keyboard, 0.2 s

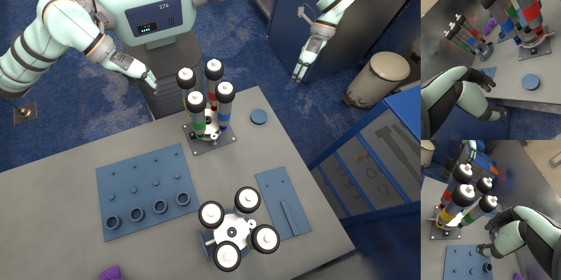R -176 464 361, 2 100 -1, 94 -2 -34, 30, tips 13 18 105, 19 60 105, 6 61 105. L 264 575 498, 0 100 0, 42 0 91, 43, tips 13 -11 104, 20 -67 105, 5 -67 105. Base. Camera 1578, -2 91 42, 100 2 0

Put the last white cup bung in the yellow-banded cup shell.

R> a36 f13 s23 e2 index 1 0 0
